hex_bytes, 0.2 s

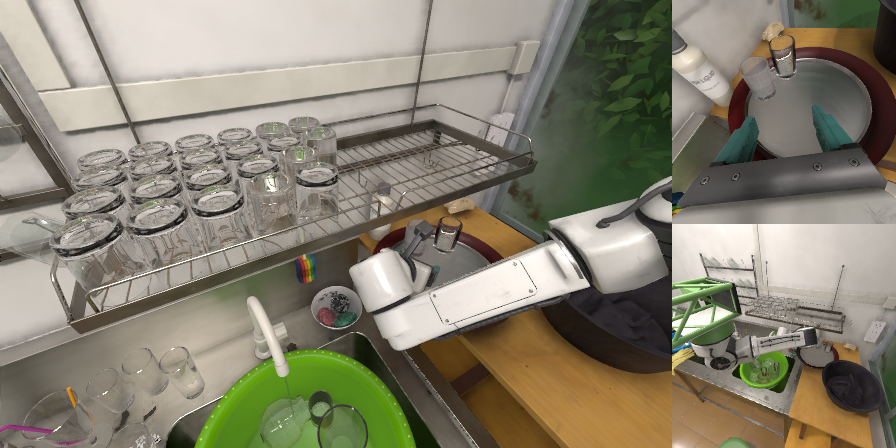R 173 456 443, 48 55 68, 81 0 -58, 76. Base. Head -15 38. Camera 1008, 0 62 79, 100 0 0

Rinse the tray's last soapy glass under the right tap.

85169799D85E8A77B931D800800800800800
